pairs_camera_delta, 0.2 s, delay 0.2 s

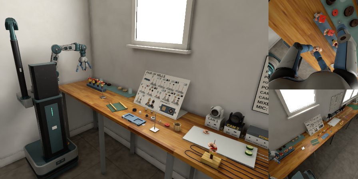R -611 -246 2067, -3 93 38, 80 25 -55, 11, tips 0 -15 157, 102 0 154, 0 15 157, -102 0 153. Base. Camera 1558, 2 -94 -33

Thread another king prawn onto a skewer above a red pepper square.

position x=+1 y=+0 z=+1 rotation rx=+0.0 ry=+0.0 rz=+0.0 grip=-11 thumb thumb_x=+0 thumb_y=+5 thumb_z=-2 index index_x=+0 index_y=+0 index_z=+0 middle middle_x=+0 middle_y=-7 middle_z=-3 ring ring_x=+0 ring_y=+0 ring_z=+0 | base forward=+2 left=+0 turn_left=+0.0
